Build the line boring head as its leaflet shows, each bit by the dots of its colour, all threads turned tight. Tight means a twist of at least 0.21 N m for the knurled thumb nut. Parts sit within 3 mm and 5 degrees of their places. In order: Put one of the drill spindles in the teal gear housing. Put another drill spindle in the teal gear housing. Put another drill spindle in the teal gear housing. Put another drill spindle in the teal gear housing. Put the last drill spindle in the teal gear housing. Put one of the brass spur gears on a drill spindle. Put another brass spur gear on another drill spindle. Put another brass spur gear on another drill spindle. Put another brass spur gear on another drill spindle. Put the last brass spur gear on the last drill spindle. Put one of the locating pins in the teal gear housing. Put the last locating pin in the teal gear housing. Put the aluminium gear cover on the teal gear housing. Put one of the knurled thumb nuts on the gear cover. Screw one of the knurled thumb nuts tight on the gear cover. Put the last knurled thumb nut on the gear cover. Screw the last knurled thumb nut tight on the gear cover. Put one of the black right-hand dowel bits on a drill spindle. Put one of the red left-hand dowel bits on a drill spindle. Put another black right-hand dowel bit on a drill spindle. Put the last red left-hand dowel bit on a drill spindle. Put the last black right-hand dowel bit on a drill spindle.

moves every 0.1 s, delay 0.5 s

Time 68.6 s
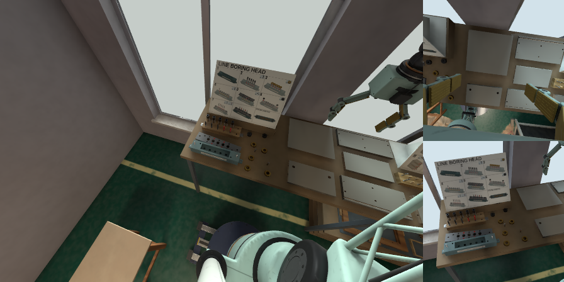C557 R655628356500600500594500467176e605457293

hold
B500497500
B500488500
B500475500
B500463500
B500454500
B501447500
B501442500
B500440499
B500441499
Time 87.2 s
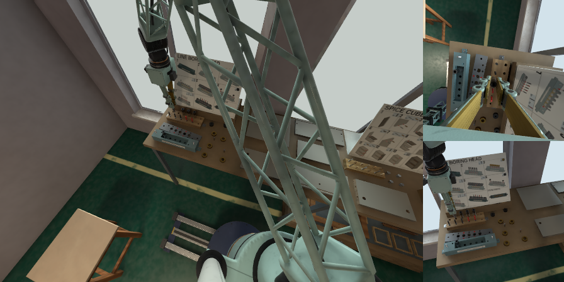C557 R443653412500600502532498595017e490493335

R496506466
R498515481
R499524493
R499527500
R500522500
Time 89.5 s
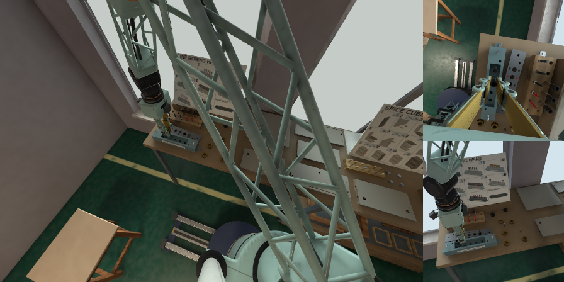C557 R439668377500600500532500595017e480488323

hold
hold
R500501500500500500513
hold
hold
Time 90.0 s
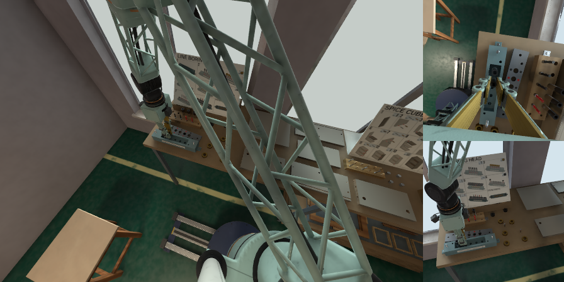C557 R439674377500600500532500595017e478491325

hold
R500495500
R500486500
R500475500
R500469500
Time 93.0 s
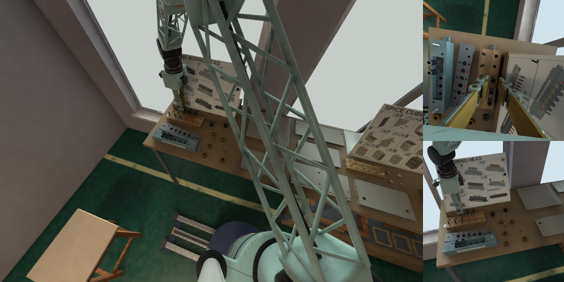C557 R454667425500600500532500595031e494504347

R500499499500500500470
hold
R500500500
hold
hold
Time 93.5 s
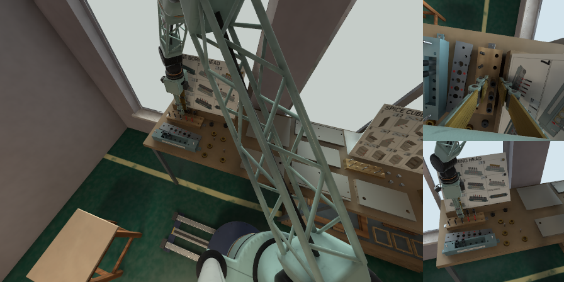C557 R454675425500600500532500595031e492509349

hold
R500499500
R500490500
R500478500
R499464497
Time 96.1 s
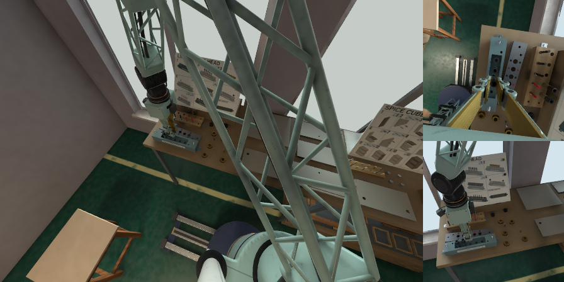C557 R446667374500600499532500595017e484484322

R500508500
R500511500
R500512500
R500512500
R500507500
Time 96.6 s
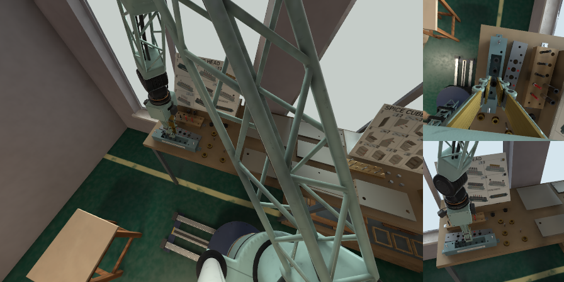C557 R446668374500600500532500595017e484485322

R500502500
hold
hold
R500501500500500500512
hold
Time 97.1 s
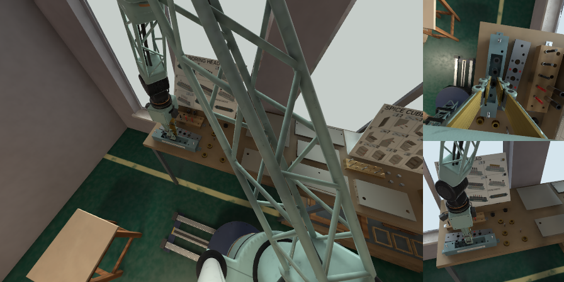C557 R446674374500600500532500595017e482489325

hold
hold
hold
hold
R500494500
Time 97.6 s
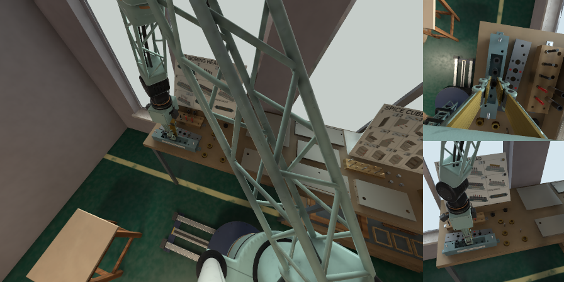C557 R446675374500600500532500595017e482489325

R500485500
R500475500
R500470500
R502473505499500499503
R505484513
R508496525
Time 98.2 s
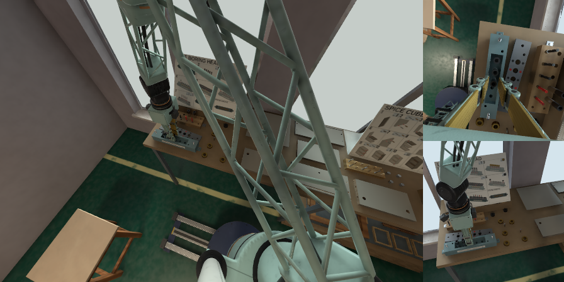C557 R446674374500600500532500595030e483488325

R513502536500500500500
R516503544
R518503547
R517503548
R517503548
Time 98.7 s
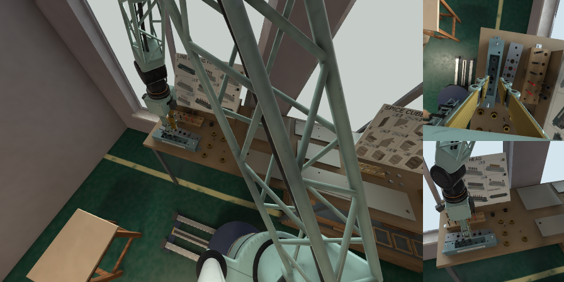C557 R447661377500600500532500595032e487481320

R517504547
R517505546
R514508538
R509510525
R504509513
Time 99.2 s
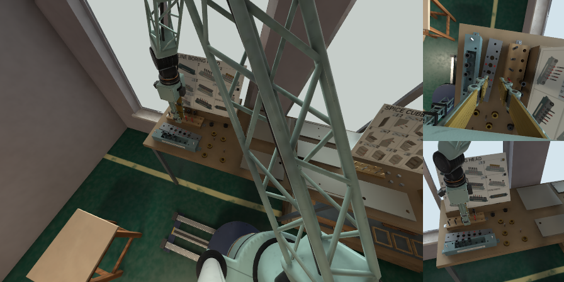C557 R455662400500600499532501595033e494489333

hold
hold
R500499499
hold
R500505500
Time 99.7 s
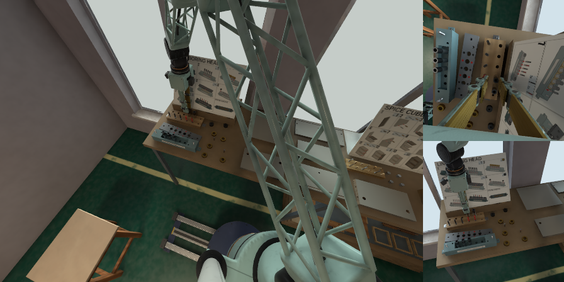C557 R463665421500600498532502595033e499499345

R500512500
R500518500
R500519499
R500513499
R500506500
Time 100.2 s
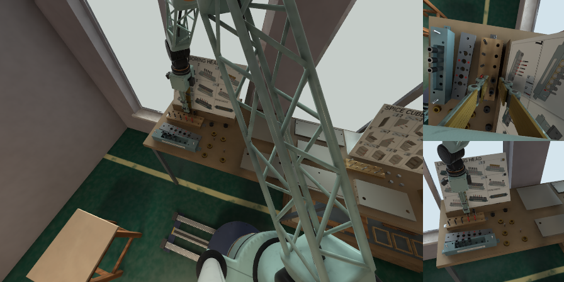C557 R464666422500600500532500595033e499499345

hold
R500499500500500500468
R500500500
hold
hold
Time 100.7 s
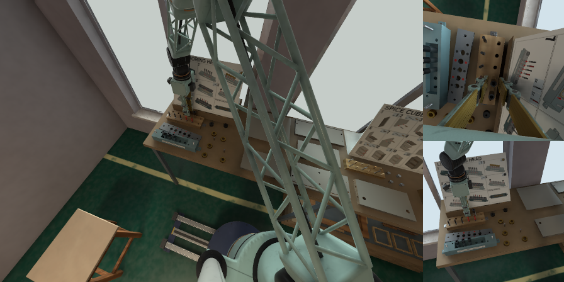C557 R464674422500600500532500595033e498504348

hold
hold
R500498500
R500490500
R500478500
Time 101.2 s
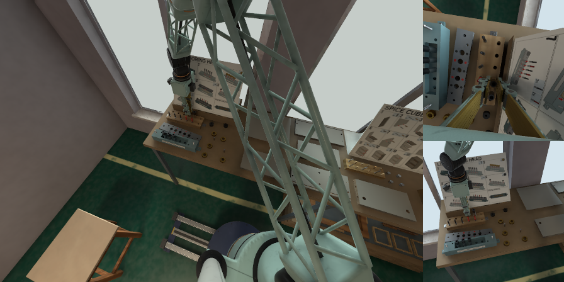C557 R464674422500600500532500595018e498504348

R499465497
R498457493
R496460481
R494471469
R492487457
R490497451
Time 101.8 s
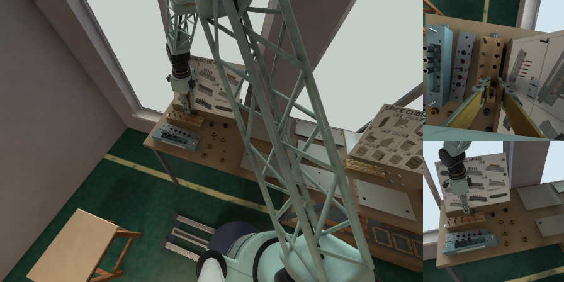C557 R464668422500600501532499595017e498501346

R490504449
R490505449
R490505449
R491505450
R492505457
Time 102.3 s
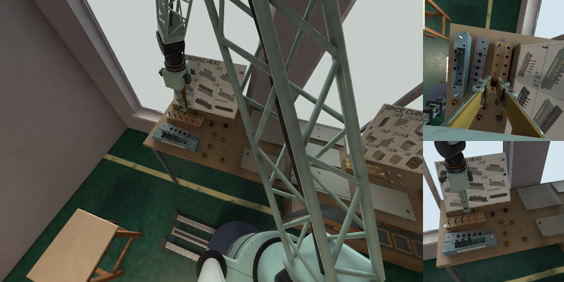C557 R461653406500600502532498595017e500486333

R494507467
R496516481
R498525492
R499526499
R500521501
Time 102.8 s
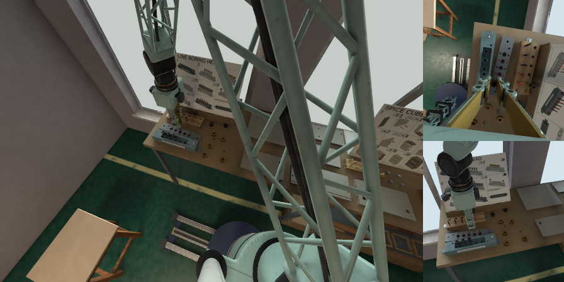C557 R455656379500600502532498595017e494477320

R501511500
hold
hold
hold
R500502500
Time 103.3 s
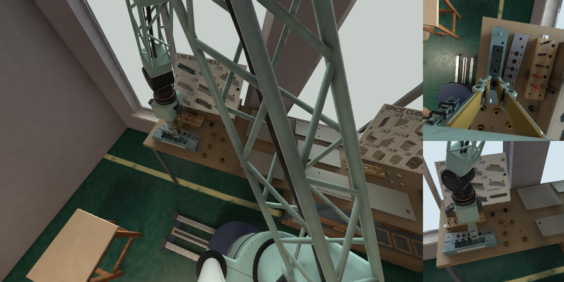C557 R454666372501600500532500595017e489480320

R500503500
R500508500
R500511500
R500513500
R500512500
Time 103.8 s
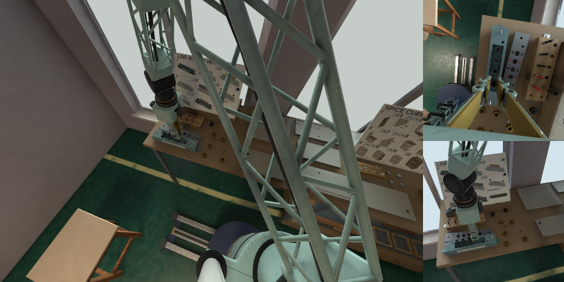C557 R454668372500600500532500595017e488482322

R500507500
hold
hold
R500501500500500500512
hold
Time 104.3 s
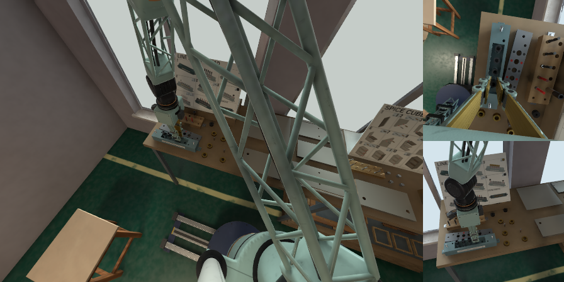C557 R454674372500600500532500595017e487485325

hold
hold
hold
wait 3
R500494500
R500485500
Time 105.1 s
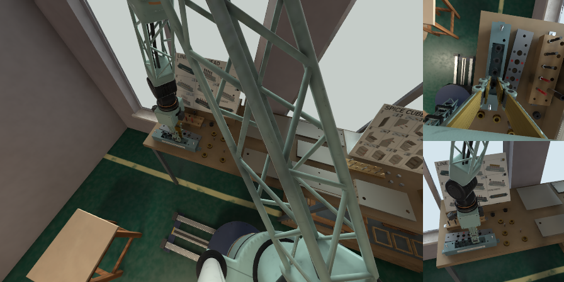C557 R454675372500600500532500595017e486486325

R500475500
R500469500
R502474505500500500503
R505485513
R510496525
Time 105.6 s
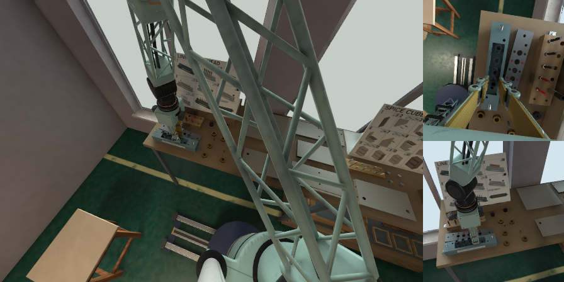C557 R454674372500600500532500595030e486486325

R514501536
R518502543
R519504546
R519503546
R520503547
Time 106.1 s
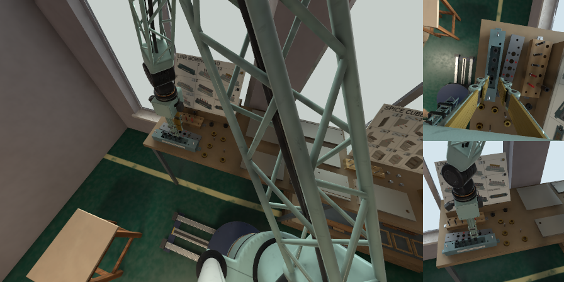C557 R455661374500600501532499595031e491478320

R519504547
R518505545
R515507536
R511510524
R505509513
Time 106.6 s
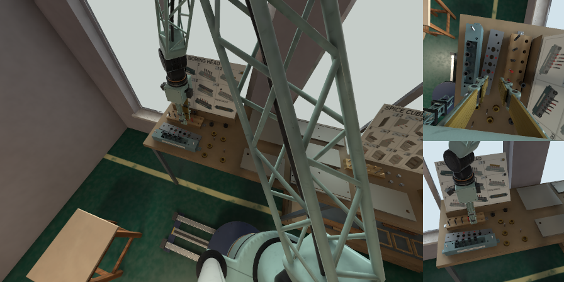C557 R464662397499600499532501595033e499485332

hold
hold
R500500500
hold
R500505500
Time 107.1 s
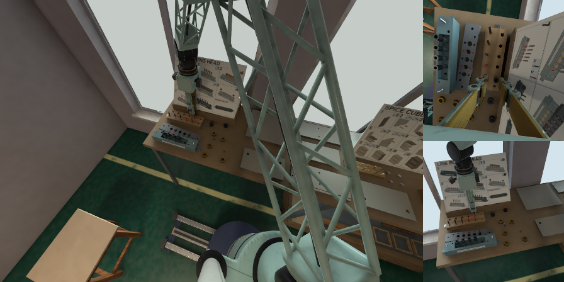C557 R473665417499600498532502595033e505495344

R500512499
R500518500
R500518500500500500500
R500512500
R500506500
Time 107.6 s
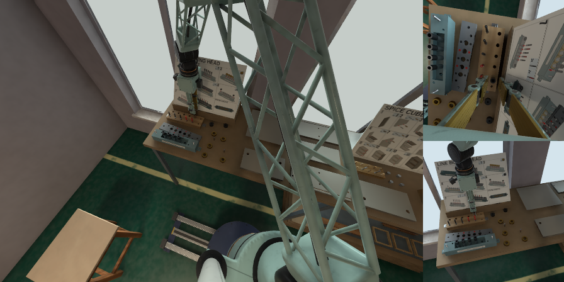C557 R473667419500600500532500595033e505496344

hold
hold
R500500500500500500468
hold
hold
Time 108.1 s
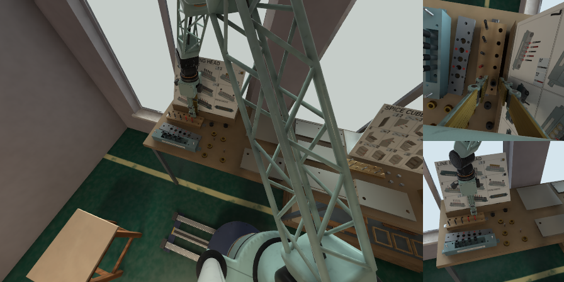C557 R473674419500600500532500595033e503500348

hold
hold
hold
R500494500
R500484500
R499471499
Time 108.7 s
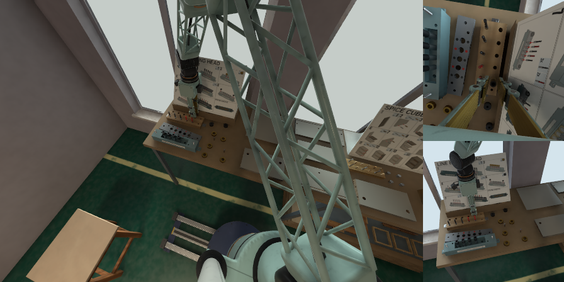C557 R473675419500600500532500595021e503500348

R499461497
R497462488
R495472475
R491486463
R489495455
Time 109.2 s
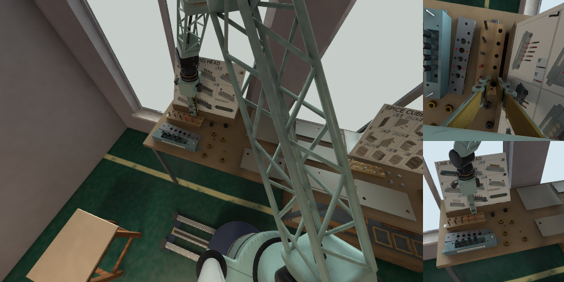C557 R473671419500600500532500595017e504498346

R488501450
R488502449
R488501449
R488501449
R489502453
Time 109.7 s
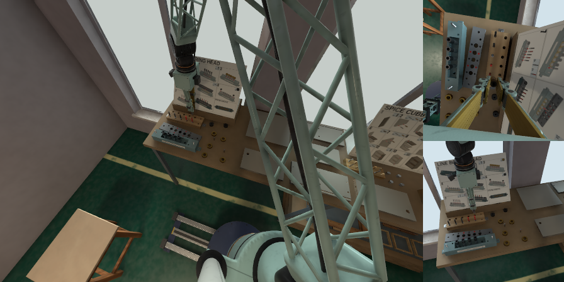C557 R471656409499600501532499595017e505485335

R492502462
R494509474
R497520487
R499527497
R500524500
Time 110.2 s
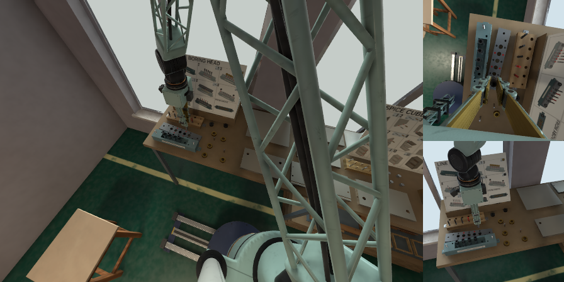C557 R464656381500600502532498595017e499475321

R500516500
hold
hold
hold
hold
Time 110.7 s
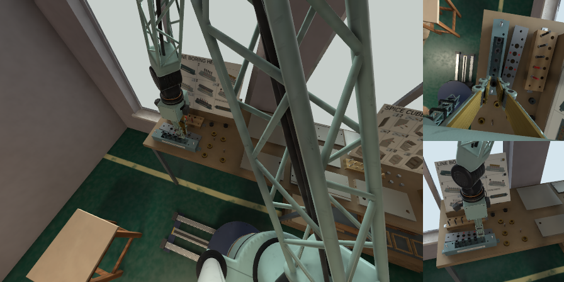C557 R462664369500600500532500595017e494477319

R500502500
R500504500
R500508501
R500511500
R500513500
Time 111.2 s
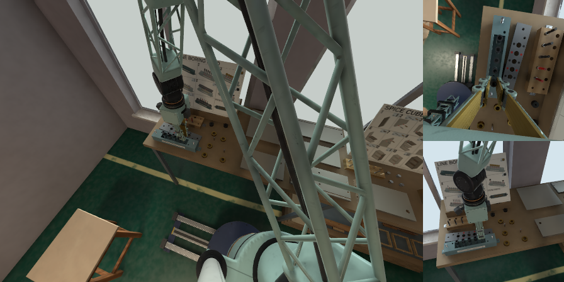C557 R462668369500600500532500595017e492480322

R500512500
hold
R500502500
hold
hold
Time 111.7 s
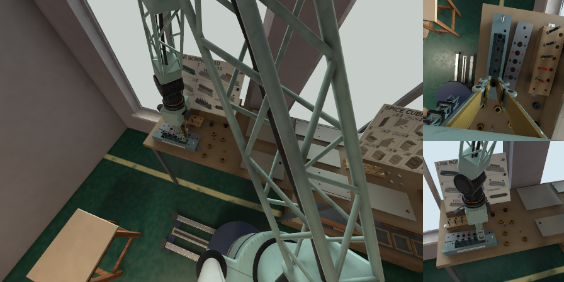C557 R462671369500600500532500595017e491482324

R500501500500500500513
hold
hold
hold
hold
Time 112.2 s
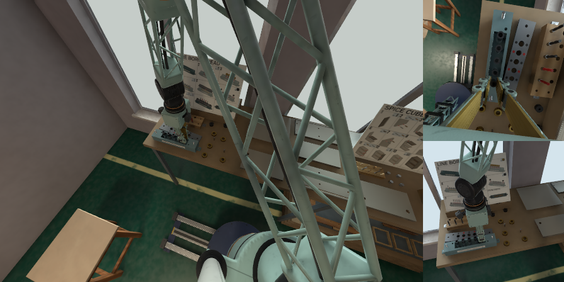C557 R461675369500600500532500595017e490484326

hold
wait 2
R500498500
R500489500
R500478500
R501468500
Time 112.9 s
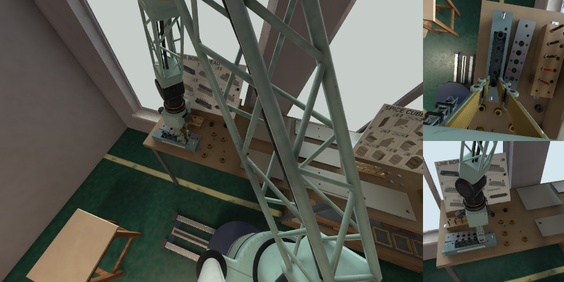C557 R461675369500600500532500595030e490484326

R502466499500500500514
R508477495
R516494490
R526511485
R535520480
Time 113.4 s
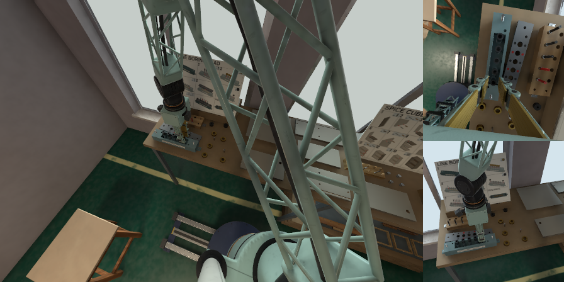C557 R462670369500600500532500595031e492481323

R539525477
R539526477
R536529478
R531531481
R520528488
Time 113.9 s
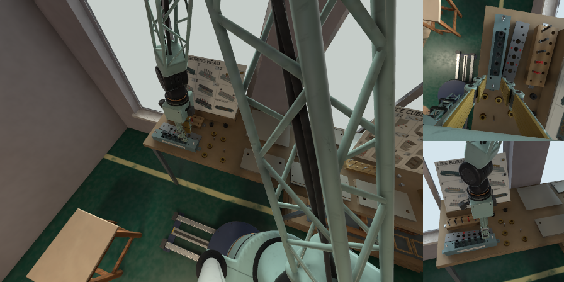C557 R468662365499600501532500595045e498473318

R509521495
R502512498
hold
R500499499
hold
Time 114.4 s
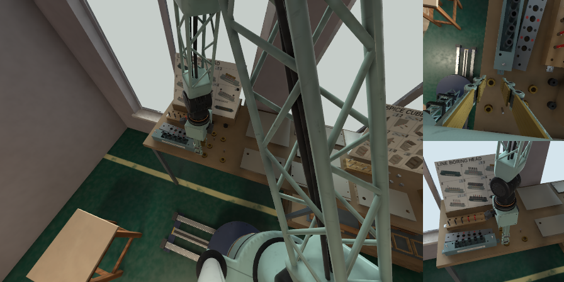C557 R488678354499600501532500595045e503479327

R500501500
R500504500
R500508500
R500509500
R501508499
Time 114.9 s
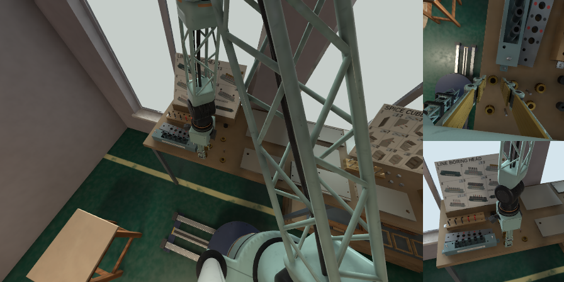C557 R490683352499600500532500595045e501483331

hold
R500501500
hold
R500500500500500500460
R500500500500500500460
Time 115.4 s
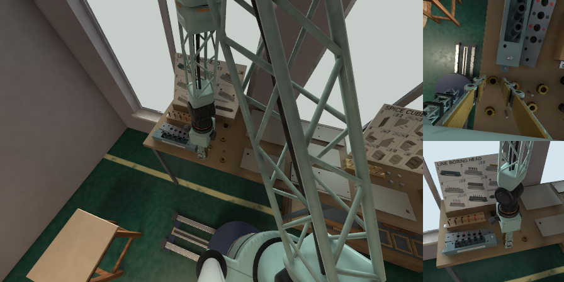C557 R490686352500600500532500595045e500485333

R500500500500500500460
R500500500500500500467
R500498500
R500489500
R499476501
